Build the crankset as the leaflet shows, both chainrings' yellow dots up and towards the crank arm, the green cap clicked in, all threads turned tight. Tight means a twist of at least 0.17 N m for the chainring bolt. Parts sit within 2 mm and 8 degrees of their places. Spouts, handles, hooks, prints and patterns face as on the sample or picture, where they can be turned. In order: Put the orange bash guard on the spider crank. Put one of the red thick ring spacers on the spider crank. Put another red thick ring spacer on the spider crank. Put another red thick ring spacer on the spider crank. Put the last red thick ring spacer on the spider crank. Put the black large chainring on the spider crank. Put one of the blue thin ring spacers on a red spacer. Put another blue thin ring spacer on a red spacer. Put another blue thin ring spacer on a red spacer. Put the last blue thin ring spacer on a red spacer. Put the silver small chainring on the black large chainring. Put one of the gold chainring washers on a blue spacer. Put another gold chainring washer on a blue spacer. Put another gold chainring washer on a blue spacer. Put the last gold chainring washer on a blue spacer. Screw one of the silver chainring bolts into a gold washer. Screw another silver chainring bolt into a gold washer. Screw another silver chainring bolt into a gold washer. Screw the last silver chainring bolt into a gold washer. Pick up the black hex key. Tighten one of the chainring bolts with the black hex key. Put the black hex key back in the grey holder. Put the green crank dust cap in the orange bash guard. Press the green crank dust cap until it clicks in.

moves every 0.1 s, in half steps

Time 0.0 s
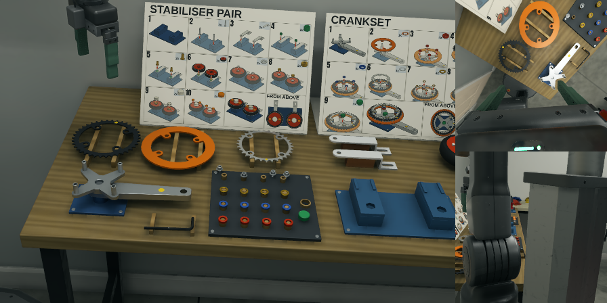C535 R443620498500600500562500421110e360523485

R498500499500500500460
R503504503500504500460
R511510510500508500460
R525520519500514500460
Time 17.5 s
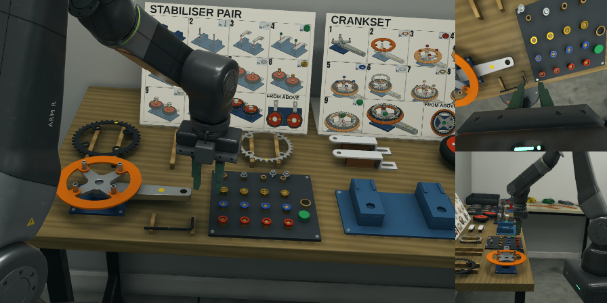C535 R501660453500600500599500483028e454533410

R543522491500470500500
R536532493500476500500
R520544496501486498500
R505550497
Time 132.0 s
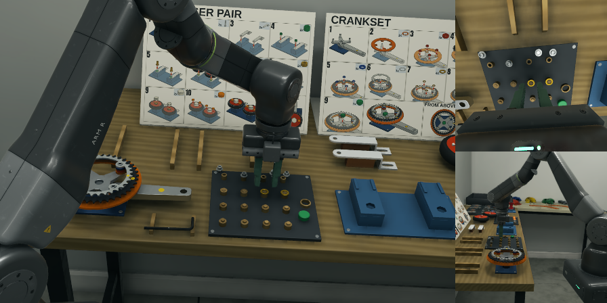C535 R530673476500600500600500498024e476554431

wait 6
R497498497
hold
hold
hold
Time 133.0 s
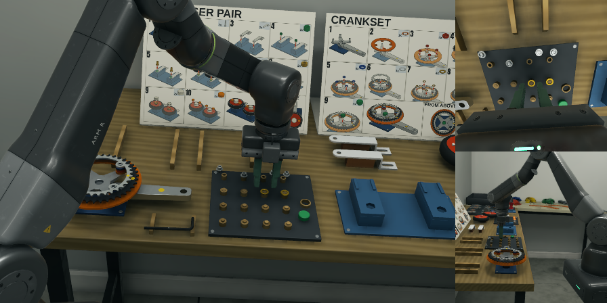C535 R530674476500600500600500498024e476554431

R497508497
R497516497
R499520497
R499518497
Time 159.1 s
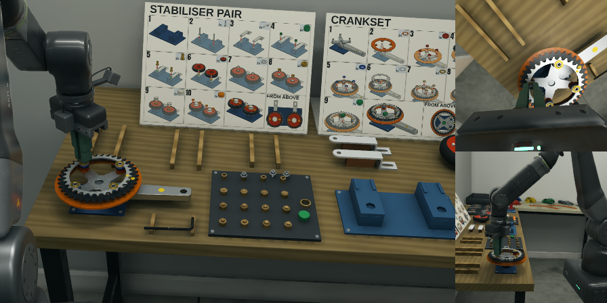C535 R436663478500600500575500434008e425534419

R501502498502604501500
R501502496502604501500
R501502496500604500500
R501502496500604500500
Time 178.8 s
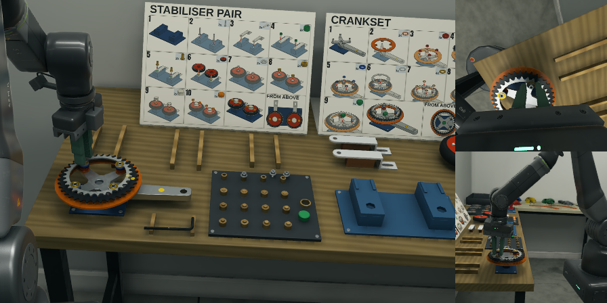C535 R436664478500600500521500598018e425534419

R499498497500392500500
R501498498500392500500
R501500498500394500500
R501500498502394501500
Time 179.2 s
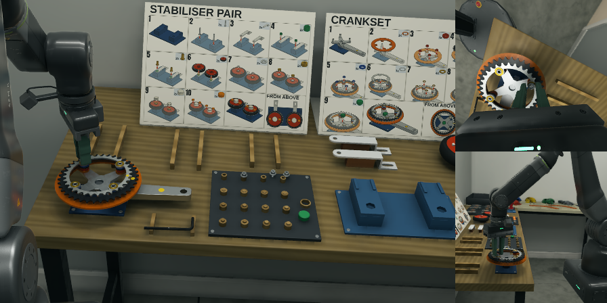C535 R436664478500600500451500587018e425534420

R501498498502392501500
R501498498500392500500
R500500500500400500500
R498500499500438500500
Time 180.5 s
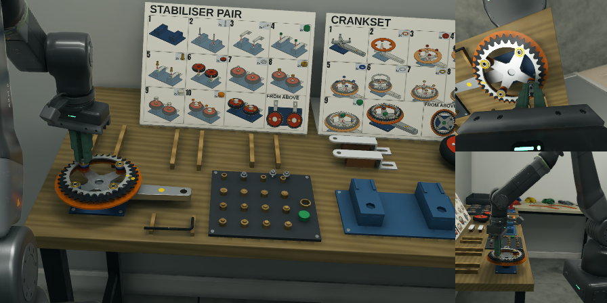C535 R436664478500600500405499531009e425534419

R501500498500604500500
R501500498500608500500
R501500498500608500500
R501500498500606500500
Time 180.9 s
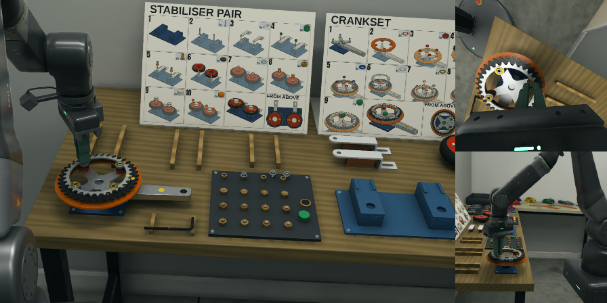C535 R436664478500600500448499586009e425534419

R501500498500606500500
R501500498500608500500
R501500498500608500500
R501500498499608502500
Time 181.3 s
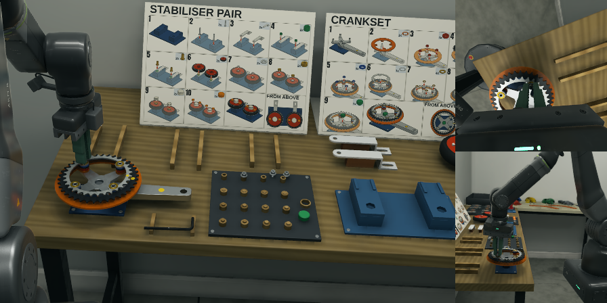C535 R436664478500600501527499596009e425534419

R501500498499608502500
R501500498500608500500
R501500498500606500500
R501500498500606500500
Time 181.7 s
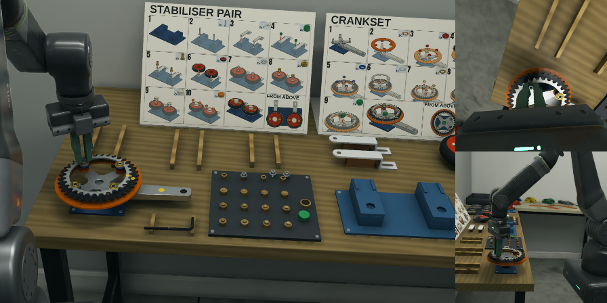C535 R436664478500600500589500545009e425534419

R501500498500608500500
R501500498500608500500
R501500498500608500500
R501500498500608500500
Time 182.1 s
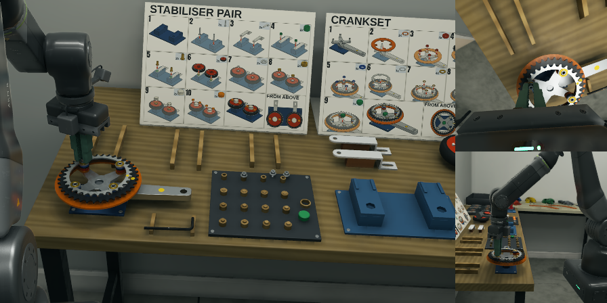C535 R436664478500600500594500466009e425534419

R501500498499608502500
R501500498499606502500
R501500498500606500500
R501500498501608498500
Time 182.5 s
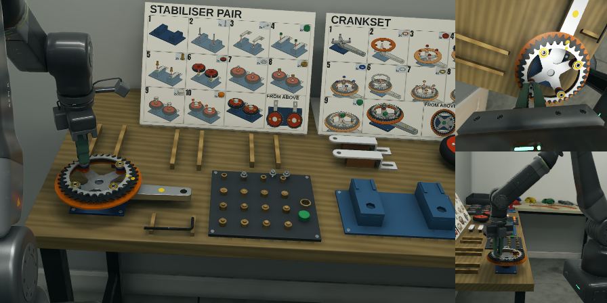C535 R436664478500600500539500408009e425534420

R501500498500608500500
R501500498500608500500
R501500498500608500500
R501500498500608500500
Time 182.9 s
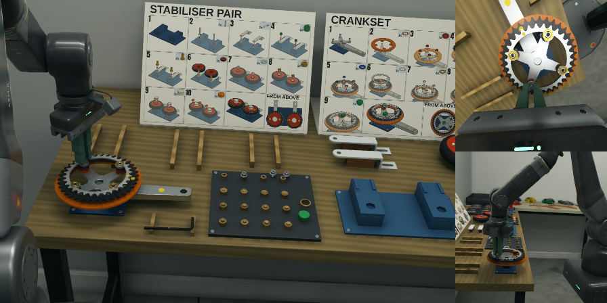C535 R436664478500600500449500414009e425534420

R501500498500606500500
R501500498500600500500
R501500498500562500500
hold
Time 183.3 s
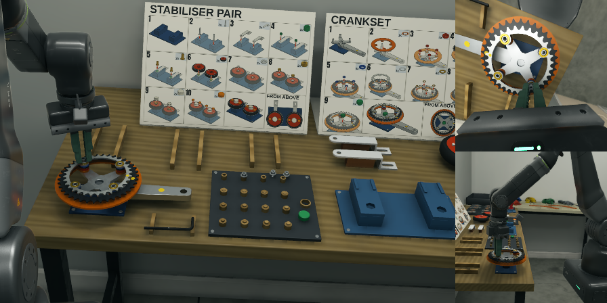C535 R436664478500600500407500464009e425534420

R501500498500504500500
hold
hold
R501500498500498500510
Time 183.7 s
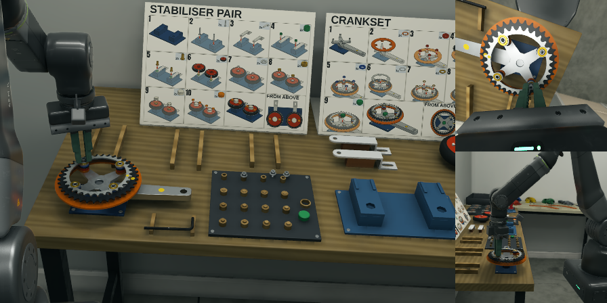C535 R436664478500600500406500466009e425534420

R501500498500498500509
hold
hold
R501498498500494500500
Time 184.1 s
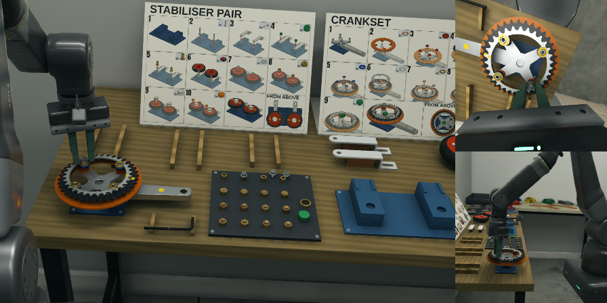C535 R436664478500600500407500465018e425534420

R501498498500456500500
R501498498500416500500
R499500497500398500500
R499500497502394501500
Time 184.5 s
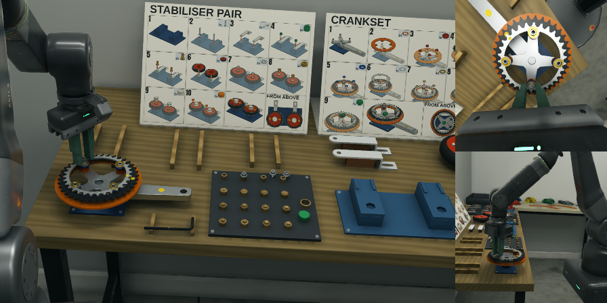C535 R436664478500600500445500416018e425534420

R501498498502394501500
R501498498500396500500
R500498500501396498500
R500498500500394500500
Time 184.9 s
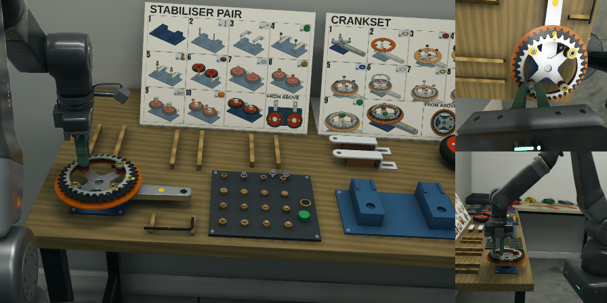C535 R436664478500600500522500403018e425534420

R499498497500394500500
R501500498500396500500
R501500498500396500500
R501498498500394500500
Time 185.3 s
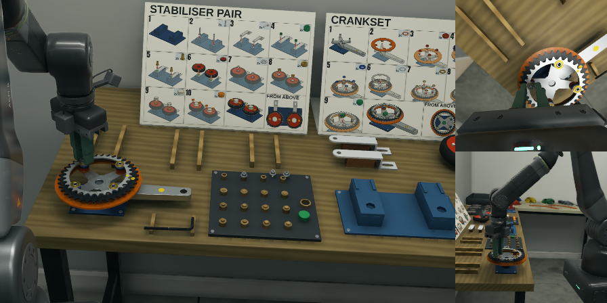C535 R436664478500600500586500448018e425534420

R499498497500394500500
R499498497500394500500
R501500498500396500500
R501500498500396500500
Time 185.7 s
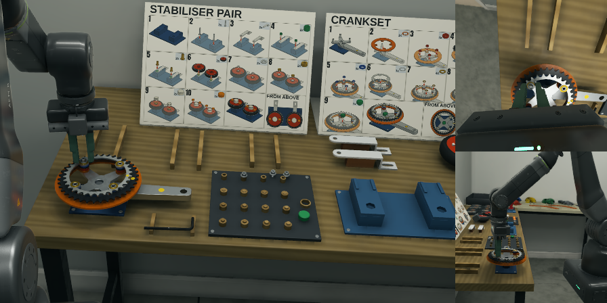C535 R436664478500600500597500526018e425534420

R501498498500394500500
R499498497500394500500
R501498498502396501500
R501500498502396501500
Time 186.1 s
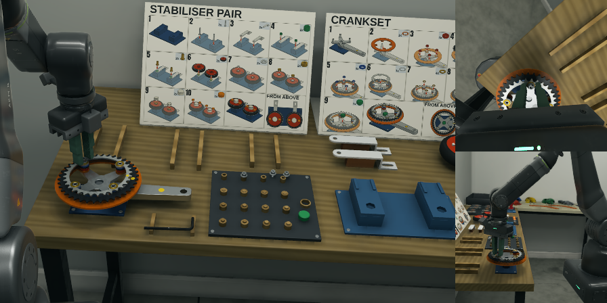C535 R436664478499600500548500588018e425534420

R501500498501394498500
R499498497501394498500
R499498497500394500500
R501498498500402500500
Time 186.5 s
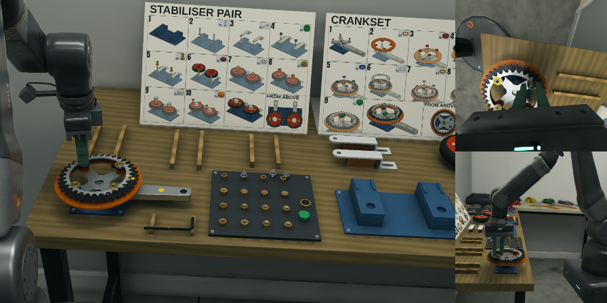C535 R436664478500600500479500598018e425534419

R500500500500440500500
R501500498500480500500
hold
R501498498500500500482
hold
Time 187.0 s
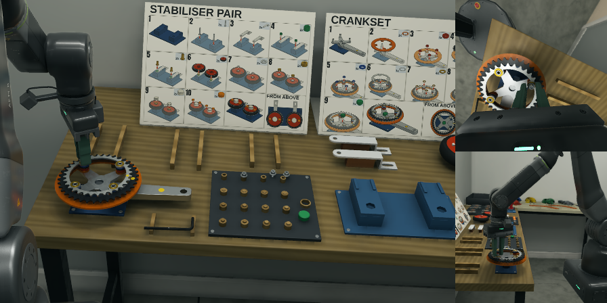C535 R436664478500600500454500589018e425534420

hold
hold
hold
hold
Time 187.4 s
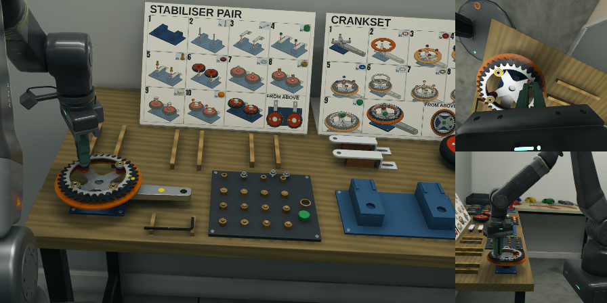C535 R436664478500600500454500589009e425534420

R499498497500508500500
R499498497500546500500
R499498497502584501500
R499498497502602501500
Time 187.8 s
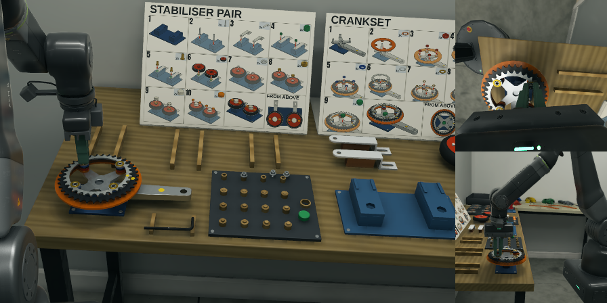C535 R436664478500600500496500600009e425534420

R501498498500604500500
R501498498500604500500
R501498498500606500500
R501500498499606502500
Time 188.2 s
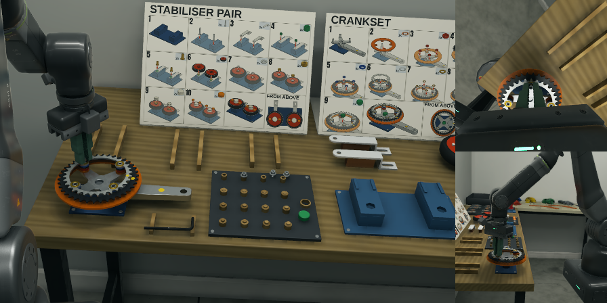C535 R436664478500600500561500579008e425534420

R501500498499606502500
R501500498500606500500
R501500498500604500500
R501500498500604500500
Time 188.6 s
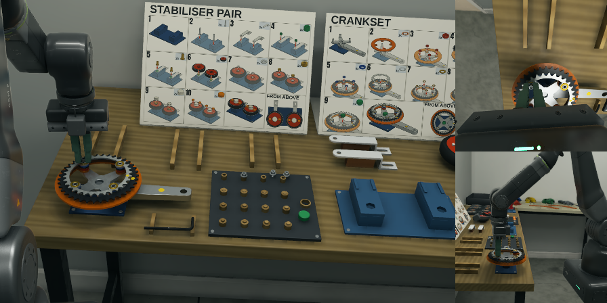C535 R436664478500600500599500510008e425534420

R501498498500606500500
R501498498500606500500
R501500498500604500500
R501500498500604500500
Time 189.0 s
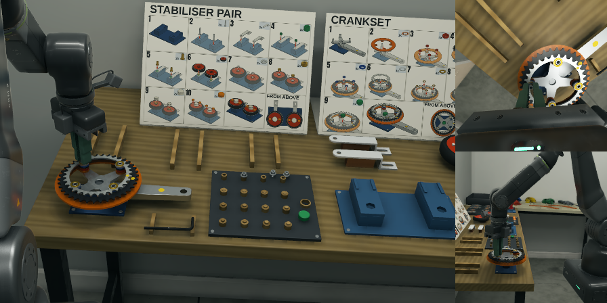C535 R436664478500600500576500435008e425534420

R501500498500606500500
R503500499500606500500
R503500499500606500500
R503500499500606500500
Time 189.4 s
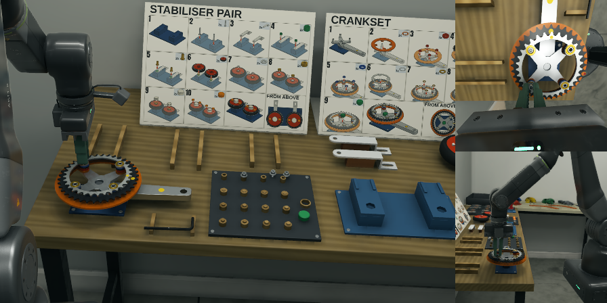C535 R436664478500600500496500400008e425534420

R501500498500604500500
R501500498500604500500
R501500496500606500500
R501500496500606500500
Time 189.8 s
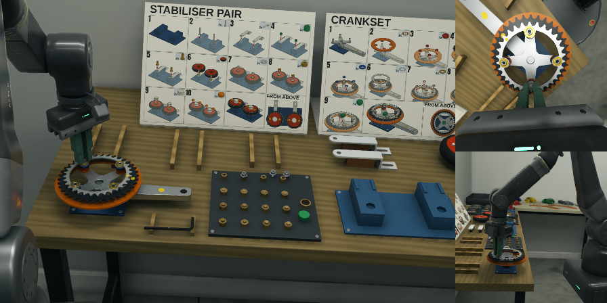C535 R436664478500600500432500426009e425534420

R501500498500598500511
R501500498500562500500
hold
hold
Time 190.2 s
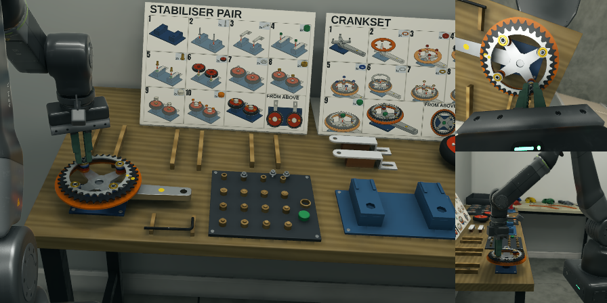C535 R436664478500600500406500465009e425534420

hold
hold
hold
hold
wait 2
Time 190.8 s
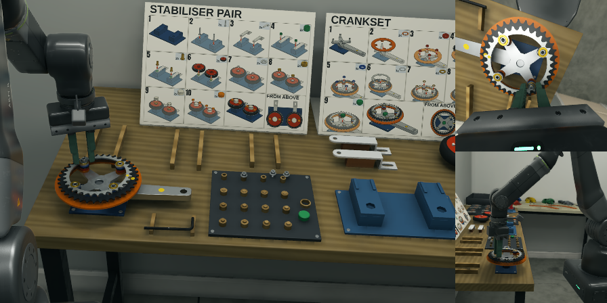C535 R436664478500600500406500465020e425534420

R503486499
R509476499500496500500
R529474501500486500500
R551478504500474500500
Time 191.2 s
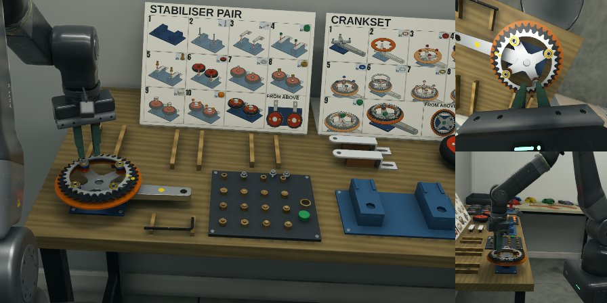C535 R439660478500600500408500461020e427533417

R565486507500466500500
R569494508500464500500
R570500506500464500500
R570500506501464498500
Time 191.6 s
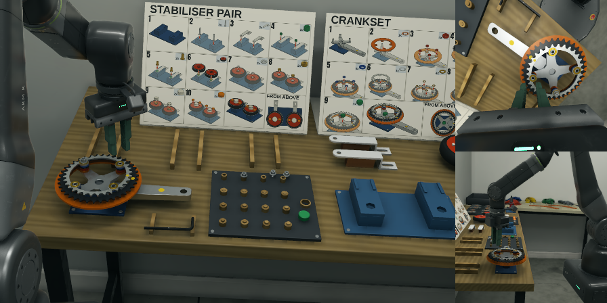C535 R454659480499600500422499438020e433534419

R570498506501464498500
R570498506500464500500
R570500506500462500500
R570500506501462498500
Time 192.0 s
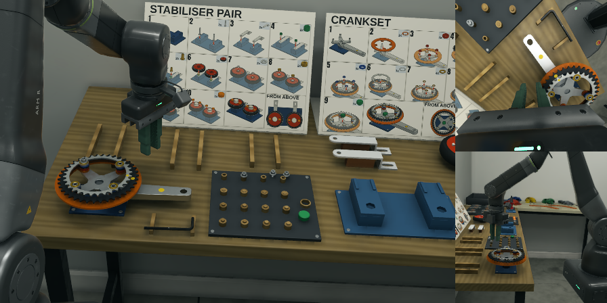C535 R472659482499600500445500416020e441536422

R570498506501464498500
R570498506500464500500
R569500508500464500500
R567498508501464498500
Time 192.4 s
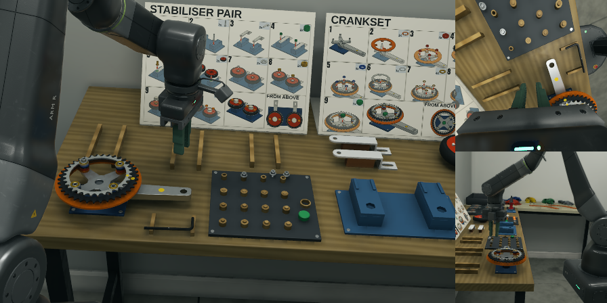C535 R488659484499600500471500404020e448539425

R568500506501464498500
R570502506501464498500
R570506506500464500500
R567508508500464500500
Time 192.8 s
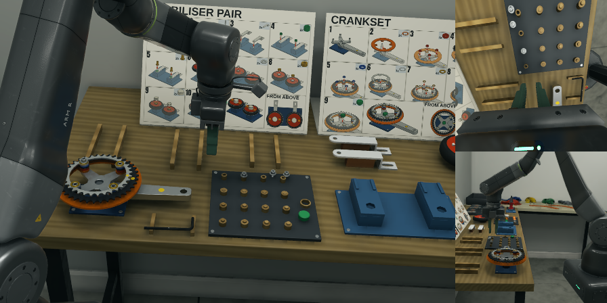C535 R501660486500600500495500400020e457543429

R568514506501464498500
R566520505501464498500
R557534506500468500500
R545546504500474500500
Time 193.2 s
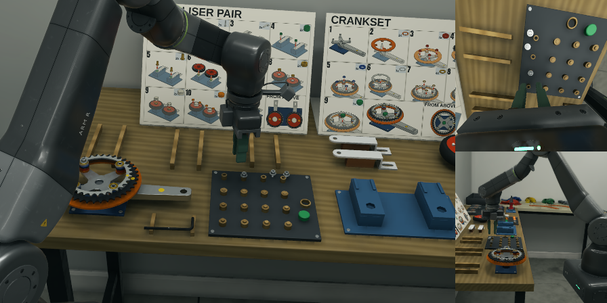C535 R517667488499600500524500403020e466550434

R525542502501486498500
R507528498
R499514497
R499506497500500500500
